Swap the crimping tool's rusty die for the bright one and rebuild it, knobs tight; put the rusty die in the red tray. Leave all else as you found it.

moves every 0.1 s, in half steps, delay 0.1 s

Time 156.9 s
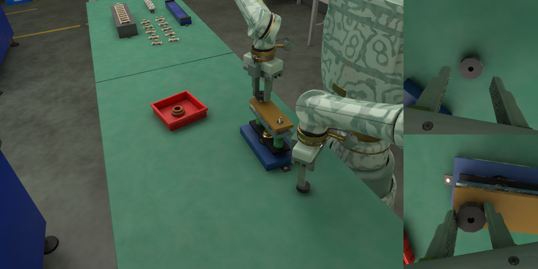C538 R532638458500600500563500422035e515551521 L552662395500600500441500419052e593582342

R500506500500566500500 L498530502
R500506502498594500500 L498538502500498500500
R500506502498608500500 L498536500
R500506502500616500500 L500532502500498500500
R500506502500618498500 L500526502
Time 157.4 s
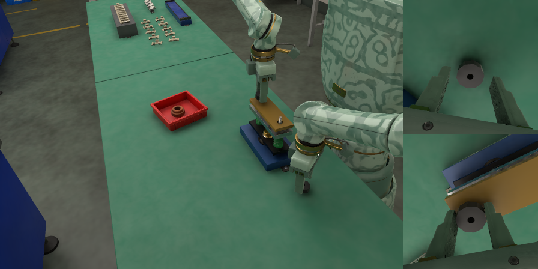C538 R533638458500600500489500401035e514556522 L551671395501600500442500418052e592587343

R500506502498620498500 L500518502
R499506504498620500500 L500510500500500502460
R501506504500618500500 L500504500500500502460
R501506504500618500500 L500500500500502500465
R501506504498620498500
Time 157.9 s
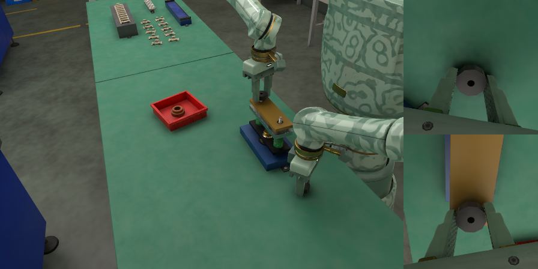C538 R532638457500600500408500460035e513563524 L551673395500600500442500418035e592588344

R501506504498620498500
R501506504500618498500
R503506507500618498500
R503506507500618498500
R503506505500618498500
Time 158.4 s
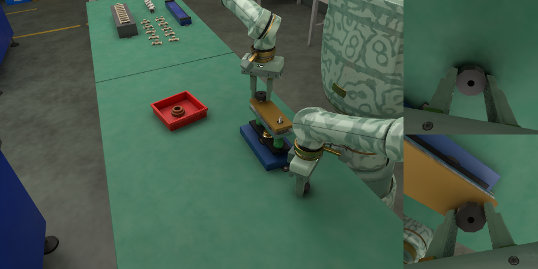C538 R532638457499600499420500560035e514571527 L551673395500600500442500419035e592588344

R503506505500618498500
R503506505501620496500
R505508505499618496500
R505508505498618498500
R505508505498620498500
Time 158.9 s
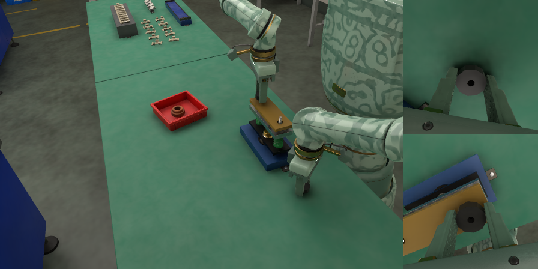C538 R532638457499600500501500600035e514578528 L551673395500600500442500419035e592588344

R503508505498618498500
R503508505498618498500
R504508503498616498500
R504508503498602498500
R504508503500584498500
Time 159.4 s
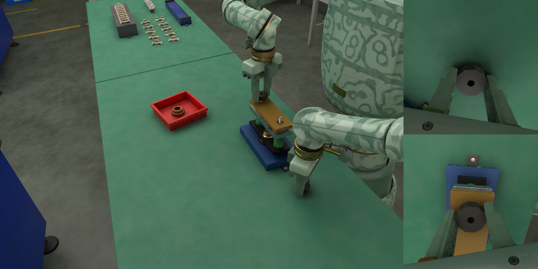C538 R532638458499600500586501550035e517588528 L551673395500600500442500419035e592588344

R504508503500552498500
hold
hold
hold
R500500500500500500500
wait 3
R502502502500454500510 L502480500
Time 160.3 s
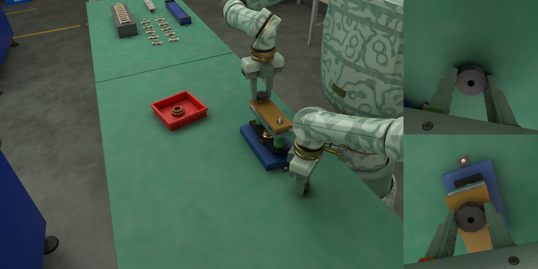C538 R532638458499600500597501522035e518591528 L551673395500600500442500419035e592588344

R502506502500408500500 L502456500
R502504502500386500500 L500424498
R502500500500384500500 L501406496498498500500
R502498500500384500500 L504406491498492500500
R502498500500384500500 L509418487500482500500
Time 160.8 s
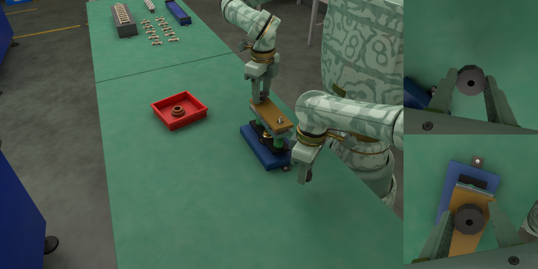C538 R532639458500600500549500587045e515583528 L551657395500600499443499418035e594578340

R500498500500384500500 L509432484500472498500
R500498500500384502500 L509444484500466498500
R500498500500384502500 L508452481500464500500
R502498500500382500500 L510452480500462500500
R502498500500384500500 L513452478498462500500
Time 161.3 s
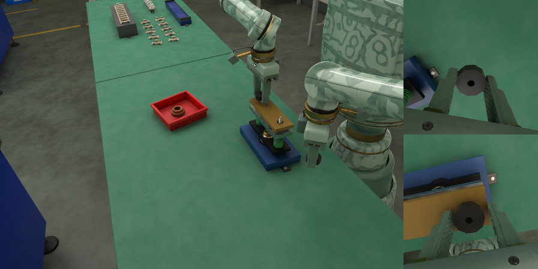C538 R532639458499600500458500591045e514575528 L553642391500600500464500407035e600573337

R500498500500384500500 L511452478498462500500
R500498500500384500500 L510452480500462500500
R500500500500384500500 L510454480500464500500
R502500500500384502500 L510462482500470498500
R502498500500384502500 L507470485500476498500
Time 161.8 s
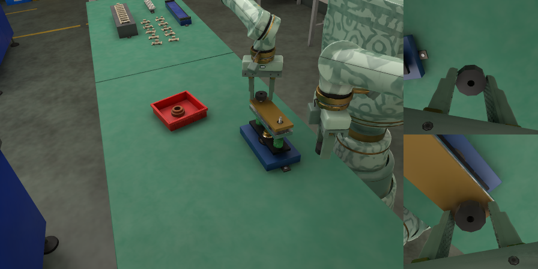C538 R532639458500600500400500499045e513565525 L556629385500600500500500400035e608568334

R500498500500384500500 L504480491500484500500
R500498500500384500500 L503488496498486500500
R500498500500384500500 L502496498498462500500
R502498500500384500500 L500498500500430500500
R502498500500384502500 L500500500500406500500
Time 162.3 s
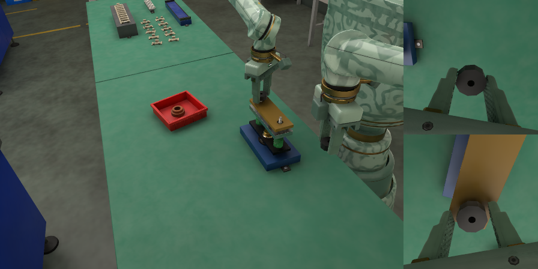C538 R532639458500600500450500413045e514557523 L557625383500600500527500404035e609568333

R502498500500382502500 L500500500500390500500
R500498500500384502500 L502500502498386500500e500514500
R500498500502382500500 L502498502498384500500
R500498500502384500500 L500498500500384500500
R500500500500390500500 L500500500500386502500
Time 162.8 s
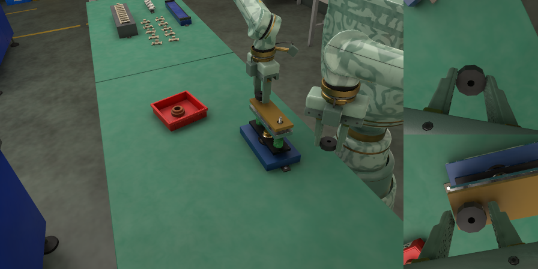C538 R533638458500600500551500414045e515550520 L557625383500600500595500469035e609572333

R500500500500412500500 L500500500500394500500
R502498500500440502500 L502500502500410500500
R502498500500464502500 L502500500500436500500
R500498500500480500460 L502498500498462500500
R500498500500494500460 L500498500500484500500e498494500
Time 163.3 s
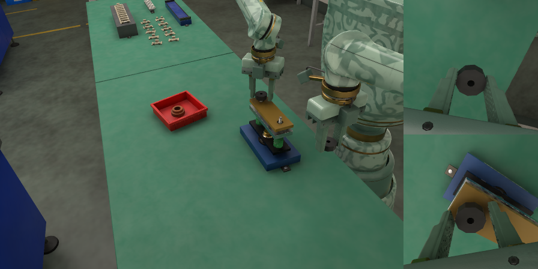C538 R533638458500600500591500458042e516548519 L557625383500600500589500545035e610576334

R502498500500506500465 L500500500500494500500
R502498500500526500500
R502498500500546500500 L502498500
R502500500500576500500
R502500500500602498500
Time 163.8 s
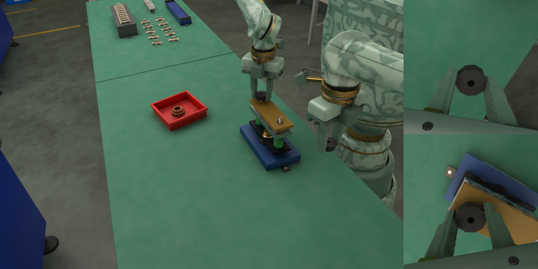C538 R532638458500600500583500445035e515549519 L557625383500600500587500549035e610575334

R502500500500614498500
R502500502498614498500
R502500502498616498500
R502500502498618498500
R502500502498616498500
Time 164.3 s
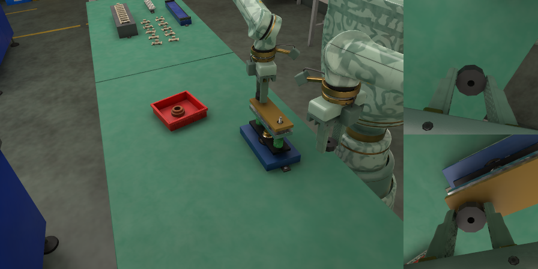C538 R532638458499600500491500400035e514555522 L557625383500600500587500549035e610575333

R502500502498618498500
R502500502498618500500
R501500504498616500500
R501500504498616500500
R501500504498618500500
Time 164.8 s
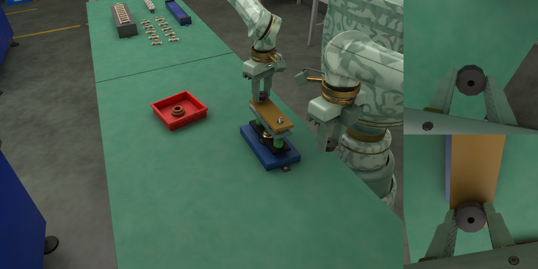C538 R532638457500600500409500459035e513563524 L557625383500600500587500549035e610575333

R501500504500616500500
R501500504500616500500
R503500505500618498500
R503500505500616498500
R503500505500618498500
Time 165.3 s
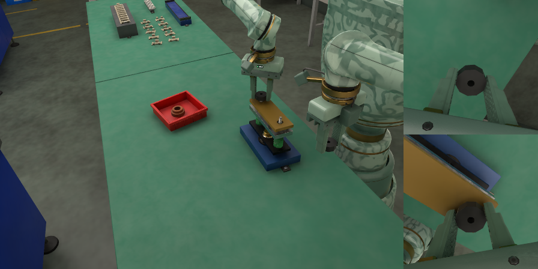C538 R532638457500600500413500549035e513569526 L557625383500600500587500549035e610575334

R503500505498616498500
R503500505498616498500
R503500505498618498500
R503500505498616498500
R503500505498616498500
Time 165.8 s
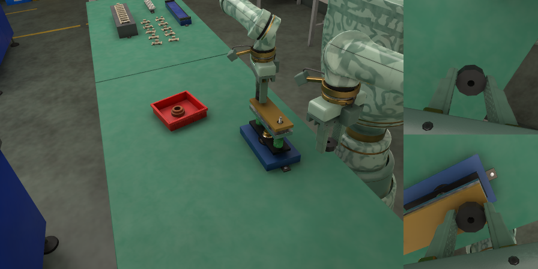C538 R532638457499600500500500600035e514578528 L557625383500600500587500549035e610575334

R504500503498614498500
R504500503498618500500
R504500503498616500500
R504502503498608500500e514546503
R504502503498570500500
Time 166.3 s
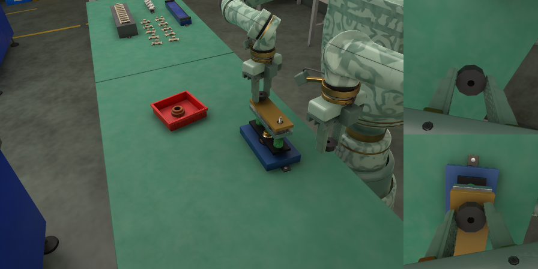C538 R532638458500600500591500542035e517589528 L557625383500600500587500549035e610575334

hold
R504500503500504500500
hold
hold
R502498500500500500500
hold
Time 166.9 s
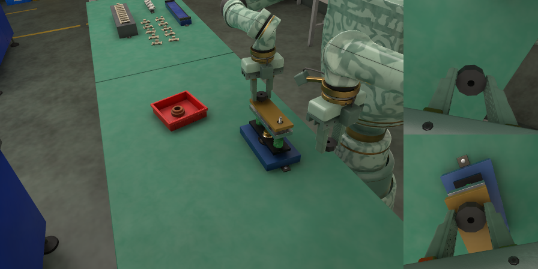C538 R532638458500600500598500521035e518591528 L557625383500600500587500549035e609575334

hold
hold
R502498500500500500500
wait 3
R502500500500492500510
R502500502500452500500
R502500502500410500500
R502500502500388500500
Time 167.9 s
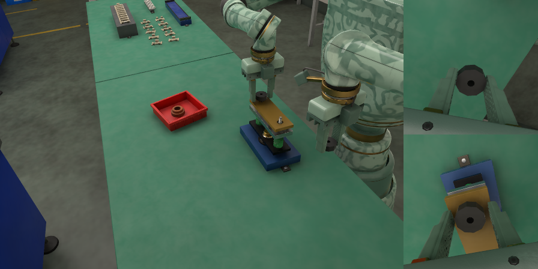C538 R532639458500600500594500534045e517590528 L557625383500600500587500549035e610575334

R502500500500386500500
R500498500500382500500
R500498500500384500500
R500498500500384502500
R502498500500386502500
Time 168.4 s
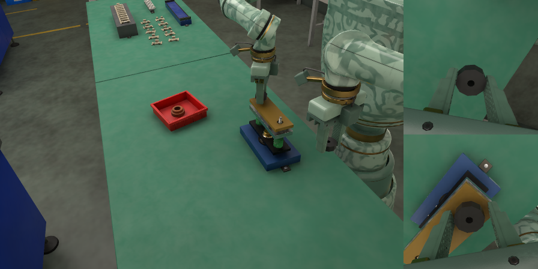C538 R532639458500600500519500598045e515580528 L557625383500600500587500549035e610575334

R502498500500384500500
R502498500500384500500
R500498500500384500500
R500498500500384500500
R500498500500384500500
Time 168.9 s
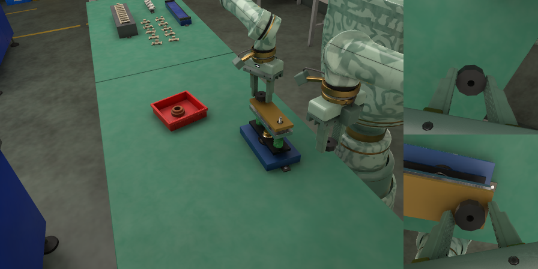C538 R532639458500600500418500558045e513569526 L557625383500600500587500549035e610575334

R500500500500384500500
R502500500500384500500
R502498500500384500500
R500498500500384502500
R500498500500384502500
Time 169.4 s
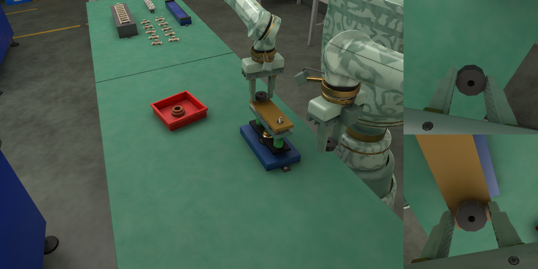C538 R533639458500600500409500458045e513561524 L557625383500600500587500549035e610575334

R502498500500386500500
R502498500500384500500
R500500500500382500500
R500500500500382500500
R500498500500382502500
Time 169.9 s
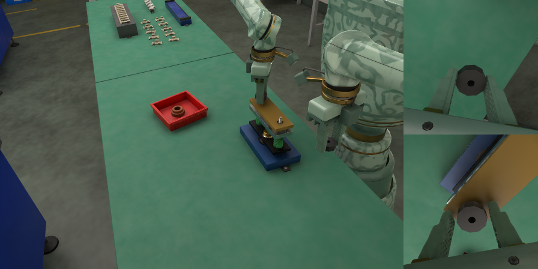C538 R532639458500600500491500400045e514554522 L557625383500600500587500549035e610575334

R500498500500384502500
R502500500502384502500
R502500500502390500500
R502498502500414500500
R500498500500440500500
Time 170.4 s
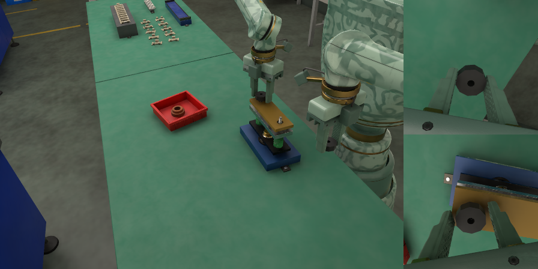C538 R533639458500600500580500439045e515549519 L557625383500600500587500549035e610575334

R500498500500466500500
R500498500500480500460
R500500500500494500460
R502500500500506500465
R502500500500524500500
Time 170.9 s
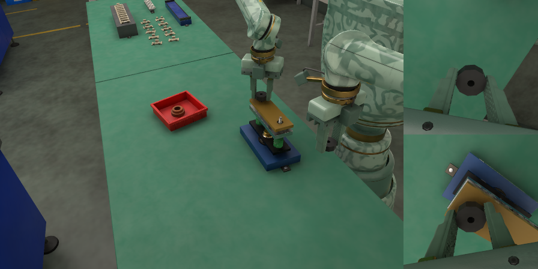C538 R532639458500600500591500459035e516548519 L557625383500600500587500549035e610575334

R502500500500546500500
R502500500500576500500
R502500500500602500500
R502500500500614498500
R502500502500616498500
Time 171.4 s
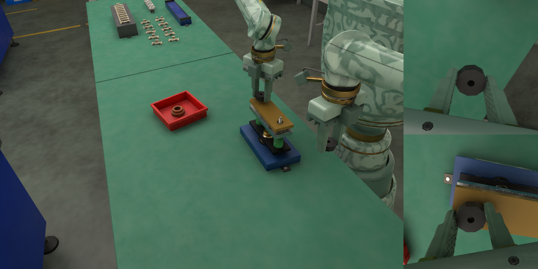C538 R532639458500600500559500419035e515550520 L557625383500600500587500549035e610575334

R502500502500616498500
R502500502498616498500
R502500502498616498500
R502500502498616498500
R502500502498618500500
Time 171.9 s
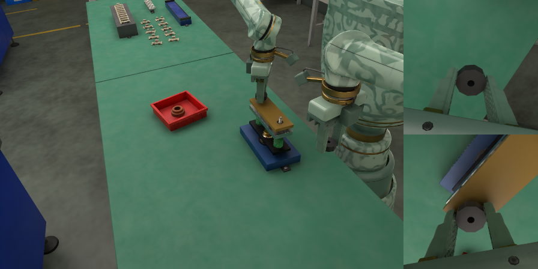C538 R532639458500600500451500413035e514558523 L557625383500600500587500549035e610575333

R502500502500618500500
R501500504500616498500
R501500504498618500500
R501500504500618500500
R501502504500618498500
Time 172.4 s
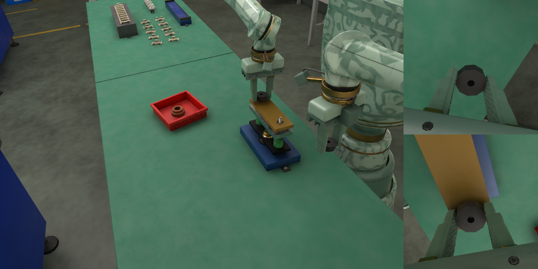C538 R532639457500600500401500488035e513564525 L557625383500600500587500549035e610575333

R503502505500618498500
R503502505500616498500
R503502505498616498500
R503502505498616498500
R503502505498618498500
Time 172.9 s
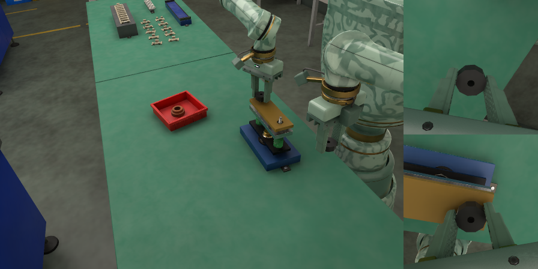C538 R532639457499600500449500586035e514574527 L557625383500600500587500549035e610575334

R503502505498616498500
R503502505498616498500
R503502505498616498500
R503502505498616498500
R504502503498618498500
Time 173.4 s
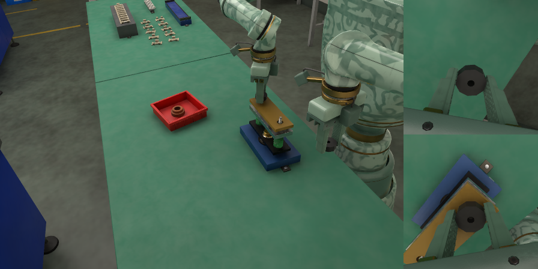C538 R532639457499600500539500592035e515581528 L557625383500600500587500549035e610575334

R504502503498618498500
R504502503498608500500
R504502503500568500500
R503502505500528500500
hold
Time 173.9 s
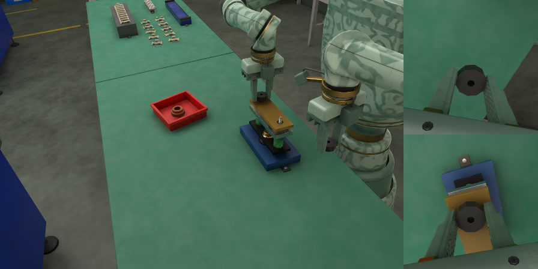C538 R532639457500600500597500522035e517590528 L557625383500600500587500549035e610575334

R503502505500500500500
R502498502
hold
hold
hold
R502498500500500500500
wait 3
R502500502500492500510
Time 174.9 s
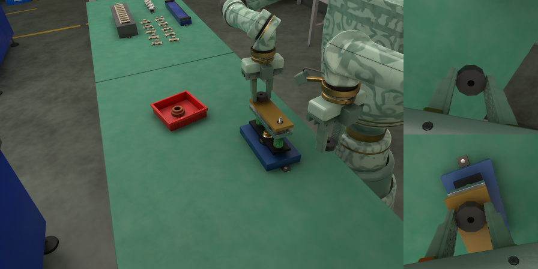C538 R532639457500600500598500521035e517590528 L557625383500600500587500549035e609575334

R502500502500452500500
R502502502500410500500
R502500502500388500500
R502500500500384500500
R500498500500384500500
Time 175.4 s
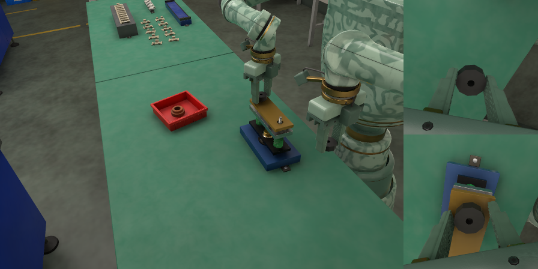C538 R532639458500600500566500575045e516585529 L557625383500600500587500549035e610575334

R500498500500386500500
R500498500500384502500
R502498500500384502500
R502498500500384500500
R500498500500384500500
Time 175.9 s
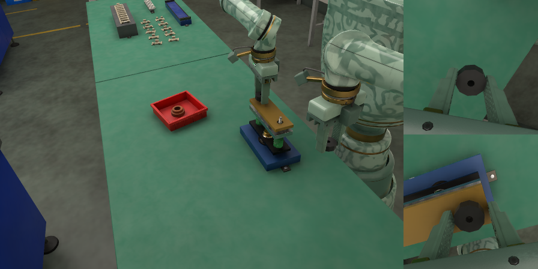C538 R533639458499600500468500595045e514575527 L557625383500600500587500549035e610575334

R500500500500384500500
R500500500500386500500
R502498500500386500500
R502498500500384500500
R500498500500382502500
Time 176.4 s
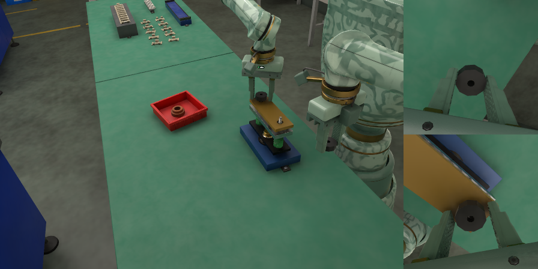C538 R533639458500600500400500509045e513565525 L557625383500600500587500549035e610575334

R500498500500384502500
R500498500500384500500
R502500500500384500500
R500500500500382500500
R502498500500384500500
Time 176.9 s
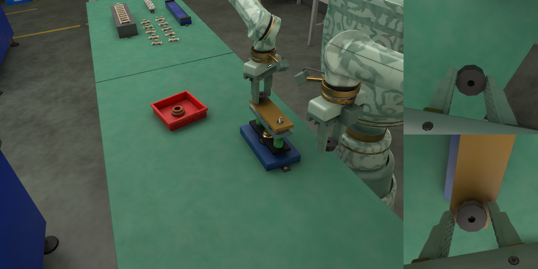C538 R532639458500600500442500419045e514558523 L557625383500600500587500549035e610575334

R500498500500384500500
R500498500500382502500
R500500500500384502500
R502500500500384502500
R502498500502382500500
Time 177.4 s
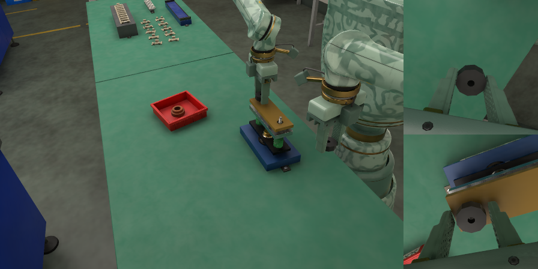C538 R532639458500600499542499409045e515551520 L557625383500600500587500549035e610575334

R502498500502390500500
R500498500500412500500
R500500502500442500500
R500498500500466502500
R500498500500480502460
